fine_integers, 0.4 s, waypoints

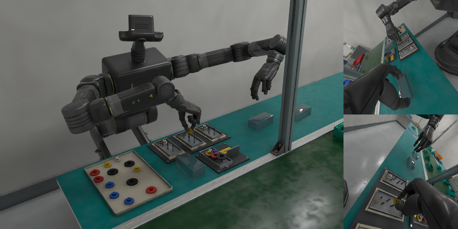R 476 20 69, 0 0 -100, 17 99 -1, 0, tips 15 36 125, 16 58 126, 7 44 68, -10 41 60, -21 40 55. L 502 381 121, 0 0 -100, -17 99 0, 59, tips 15 -10 125, 24 -84 125, 6 -84 125, -10 -40 66, -21 -39 60. Base. Camera 1400 -604 661, -78 46 -43, 54 84 -7
47649,2032,6913,-2633,-31267,79,0,1501,3608,12472,1599,5768,12566,654,4374,6783,-988,4085,6025,-2148,4017,5477,50185,38066,12087,2665,-31299,60,5946,1516,-978,12462,2376,-8426,12532,618,-8422,12546,-956,-4031,6596,-2124,-3899,5980,0,0,0

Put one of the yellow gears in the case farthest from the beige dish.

44964,10301,6234,-2778,-31337,3,0,1510,4068,12297,1673,5258,12414,648,4366,6760,-998,4107,6005,-2123,3938,5532,50197,38074,12059,2664,-31300,57,6048,1535,-934,12462,2371,-8374,12531,621,-8390,12541,-959,-4032,6603,-2083,-3893,5957,10,11,2
